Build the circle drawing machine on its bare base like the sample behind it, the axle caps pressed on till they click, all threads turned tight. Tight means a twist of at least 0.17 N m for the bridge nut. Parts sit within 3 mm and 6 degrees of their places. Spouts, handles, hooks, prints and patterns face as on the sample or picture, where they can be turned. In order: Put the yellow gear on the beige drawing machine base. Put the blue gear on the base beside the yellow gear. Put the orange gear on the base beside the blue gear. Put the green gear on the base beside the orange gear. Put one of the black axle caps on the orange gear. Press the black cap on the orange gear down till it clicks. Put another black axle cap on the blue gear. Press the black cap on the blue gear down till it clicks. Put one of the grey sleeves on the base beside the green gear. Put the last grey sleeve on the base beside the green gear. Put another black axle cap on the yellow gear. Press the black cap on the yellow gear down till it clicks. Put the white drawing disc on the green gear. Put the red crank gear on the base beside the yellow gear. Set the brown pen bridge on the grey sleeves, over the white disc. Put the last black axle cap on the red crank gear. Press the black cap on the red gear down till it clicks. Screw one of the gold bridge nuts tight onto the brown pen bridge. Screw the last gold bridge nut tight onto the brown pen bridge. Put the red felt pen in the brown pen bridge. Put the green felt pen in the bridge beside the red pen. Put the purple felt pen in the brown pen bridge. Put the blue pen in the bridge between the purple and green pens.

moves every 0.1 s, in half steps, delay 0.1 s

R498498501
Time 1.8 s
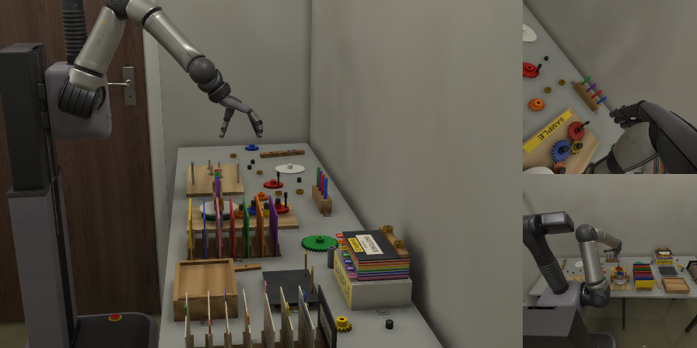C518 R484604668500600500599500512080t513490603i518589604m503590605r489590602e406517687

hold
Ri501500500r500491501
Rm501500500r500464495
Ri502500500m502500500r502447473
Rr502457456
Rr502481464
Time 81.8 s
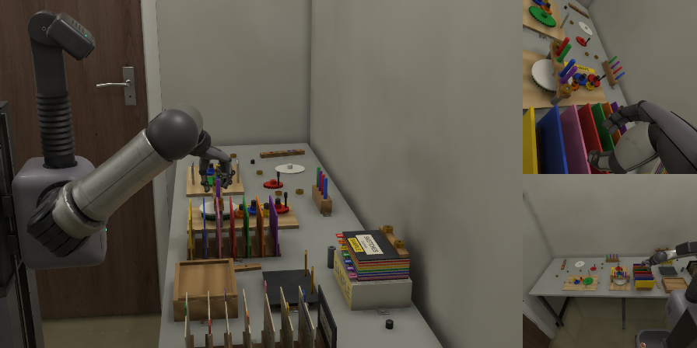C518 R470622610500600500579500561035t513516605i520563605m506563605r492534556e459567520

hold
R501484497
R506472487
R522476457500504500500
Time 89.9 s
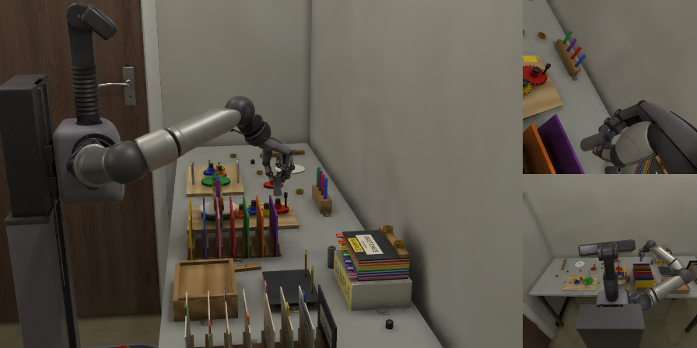C518 R508619616500600500593500536012t512527605i520551605m505551606r492536547e428592563

Rr500500501
hold
hold
R497484507
R491470515500498500500
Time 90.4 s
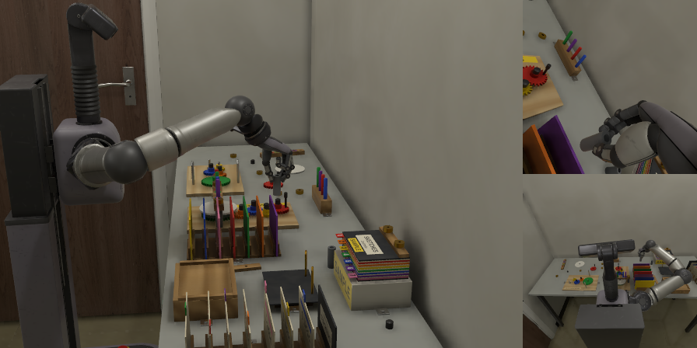C518 R508619616500600500593500536013t512526605i519552606m506551606r492536548e428592563

R474468545500494500500
R456476579500490500500
R441490607500486500500
R431500621500484500500
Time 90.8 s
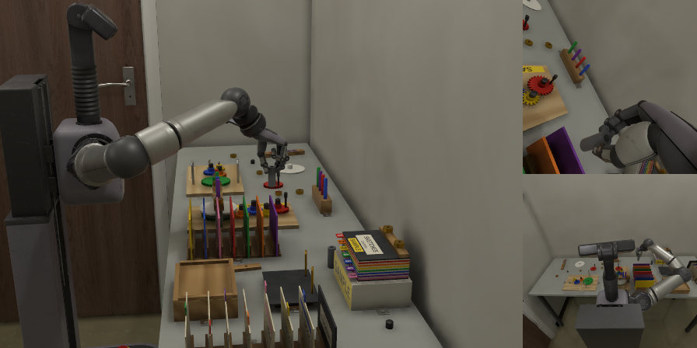C518 R503615623500600500592500540013t512526605i519552606m506551606r492536548e429590564

R428508628500484500500t502508498m499496498
R426510629500482500500t502509498i500495498
R426510629500482500500t502510497r500500499
R426510629500482500500m500496498
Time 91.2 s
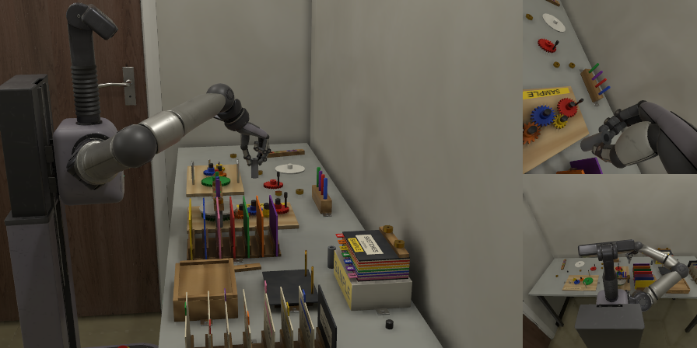C518 R492616643500600499588500548012t513526605i520552605m505551605r492536548e432585569

R426512629500484500500i499495498
R426512629501484502500
R426512629501484502500
R426512629501482502500
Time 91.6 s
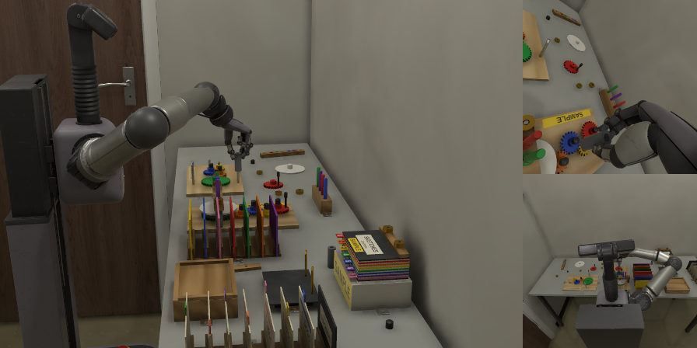C518 R481617664500600499583500556012t513527605i520552605m505551605r492536547e437578578

R426512629500482500500e539462594
R426512629500482500500
R425512630500482500500
R426510629502482499500
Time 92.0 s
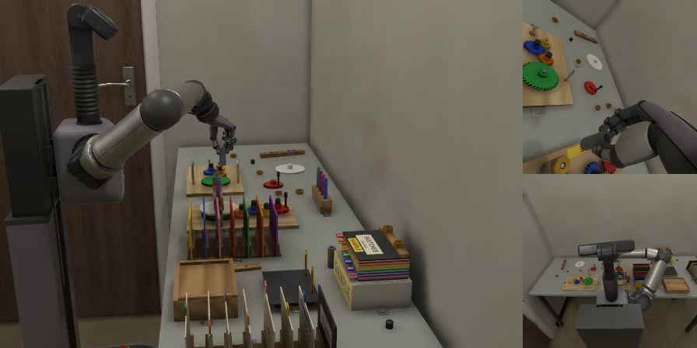C518 R469619684500600499577500563012t513527605i520552605m505551605r492536547e443571592

R426510629502482499500
R426512629503484501500
R426512629501484502500t500507498i499496499m500497499
R426512629501484502500
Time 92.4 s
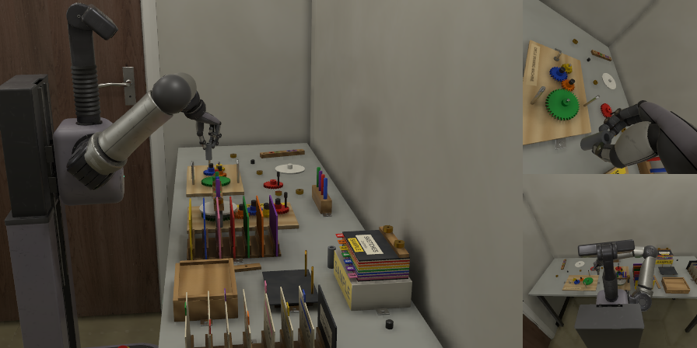C518 R458621705501600499571500570012t513527605i520552605m505551605r492536547e447566611

R427514626500482500500r500500501
R431518618502484499500i499495499
R447526591502488499500t501508498
R466530558502492499500t501509497i499494498
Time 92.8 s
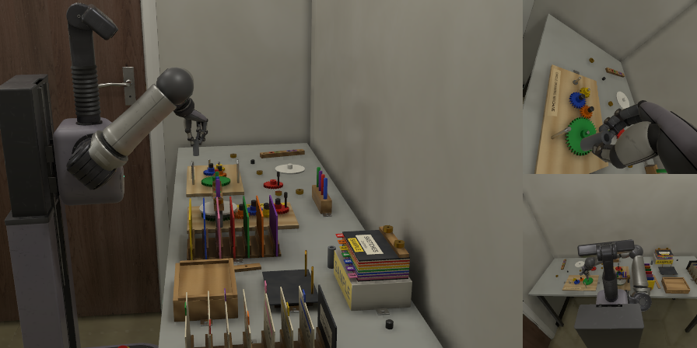C518 R446624725500600499564500577012t513526605i520552605m505551605r492536548e446565631

R482526528t501510497m500496498r500500499
hold
Rt500507498i499496499m500497499
hold
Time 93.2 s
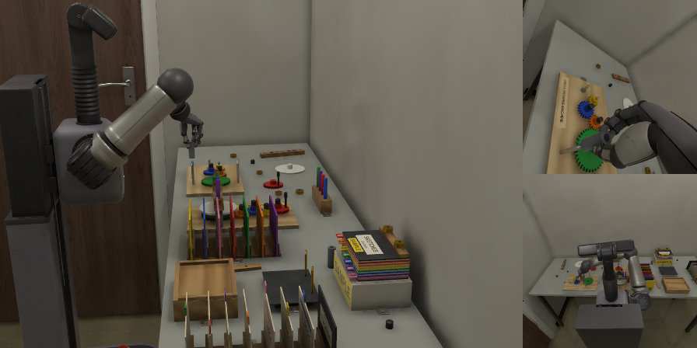C518 R443628730501600500562500578012t513526604i520552605m505551605r492536547e445566639

Rr500500501
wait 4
R502498499
hold
hold
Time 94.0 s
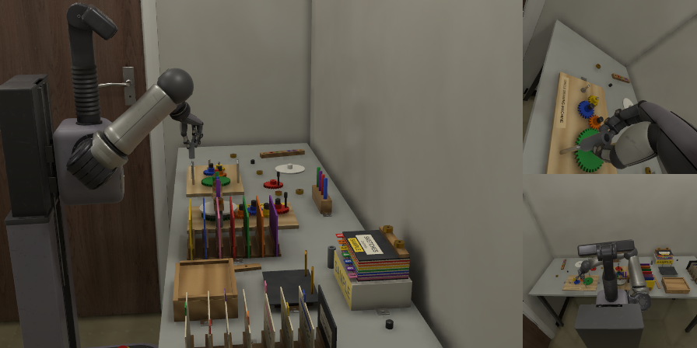C518 R443628730501600500562500578013t513526604i520552605m505551605r492536548e445566639

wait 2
R498508501
R500518500501500502500
R500534500
R500548500
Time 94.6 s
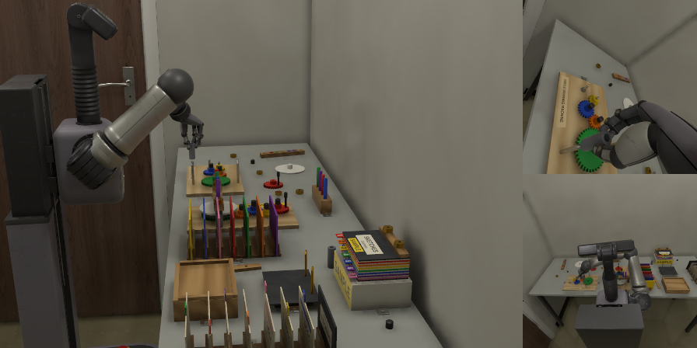C518 R444629730500600500562500578013t513526604i520552605m505551605r492536548e445566639

R499560498
R497568499
R497570499
R498570501
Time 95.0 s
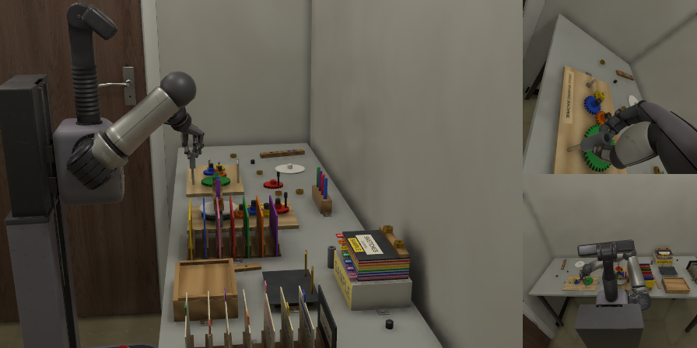C518 R444637730500600500562500578013t512526604i520552605m505551605r492536548e447569641

R500564500
R499554498
R499534498
hold
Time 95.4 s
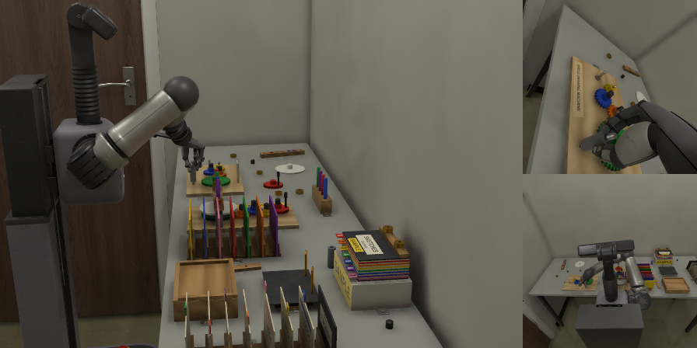C518 R444648730500600500562500578013t512526604i520552605m505551605r492536548e448572645

R498506501
hold
hold
R500500500t501505499i500497499m500498499
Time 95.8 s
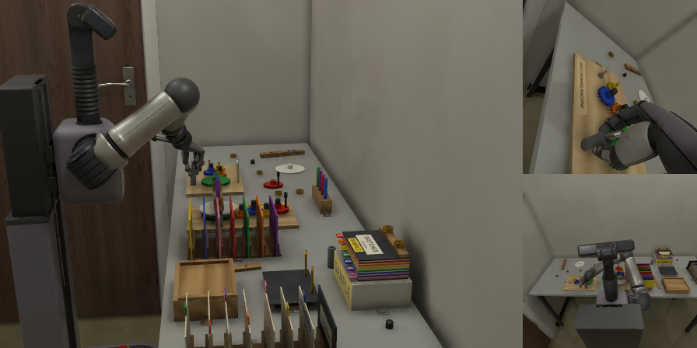C518 R443650730500600500562500578013t513526604i520552605m505551605r492536548e448573645

R500498500t500502500i500499500m500499500
Rt500499500i500501500m500501500
R498494501t500498500i500502500m500502500
R498480501t500497500i500504500m500504500
R501462497t500496500i500505500m500505500
R509440485500504500500t500492500i500509500m500510500r500499503
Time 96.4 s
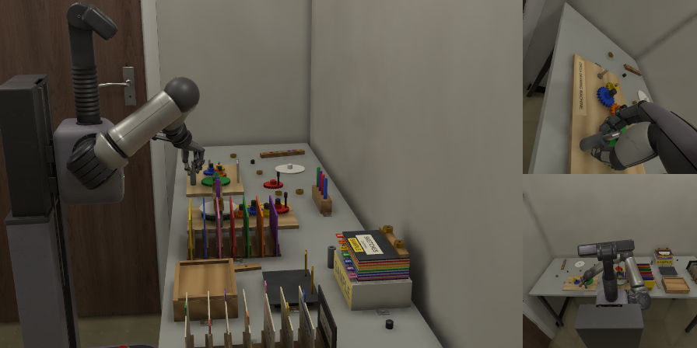C518 R443649730500600500562500578019t512523605i520555605m505554606r492536548e448573645

R521426467500506500500r500498505
R541428435500514500500r500498505
R559438407500518500500r500499504
R572450387500524500500
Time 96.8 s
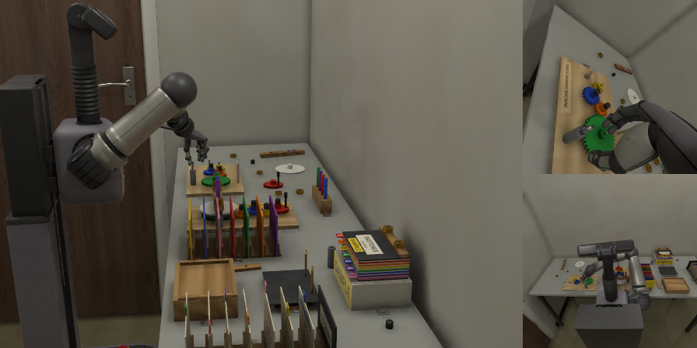C518 R448638724500600501566500575034t512516605i520563605m506563606r492534553e448568638

R578456378498524501500
R580456377498526501500r500500501
R580456377498526501500
R580456377499526498500
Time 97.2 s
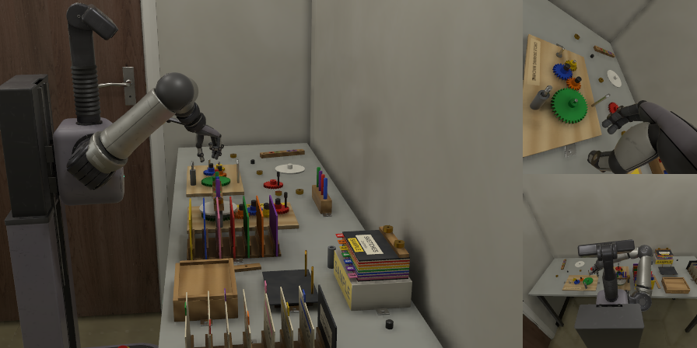C518 R460630704500600501575500566035t512516605i520563605m506564606r492534555e448566618

R578460378499526498500
R579464375498526501500
R579472375498526501500
R580484374498526501500
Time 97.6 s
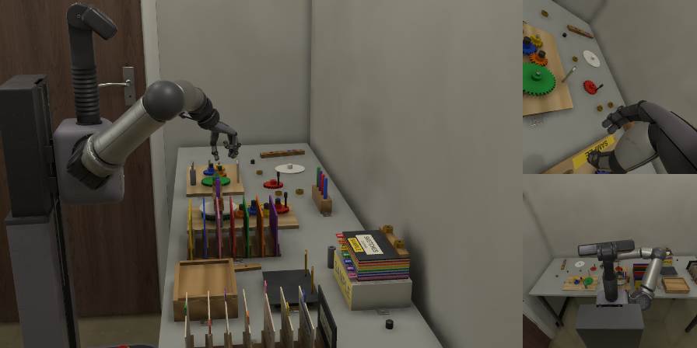C518 R473624684500600501584500554035t512516605i520563605m506564606r492534555e444567599

R580498374500526500500
R582508373499526498500
R582512373497526499500
R582512373497526499500
